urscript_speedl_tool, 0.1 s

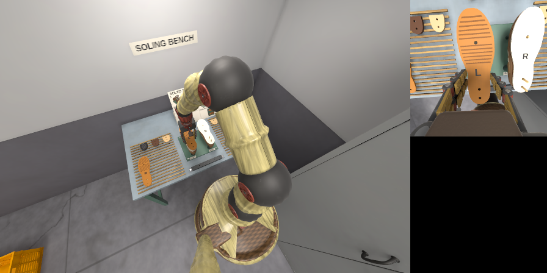R -99 774 468, 1 100 0, 93 -1 38, 58. Base. Camera 956, 0 85 53, 100 0 0

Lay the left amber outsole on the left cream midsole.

speedl(in_tool([0.026, -0.021, -0.002, 0.00, 0.00, 0.00]), a=5)
rq_move(154)
set_base([0.000, 0.000, 0.00])
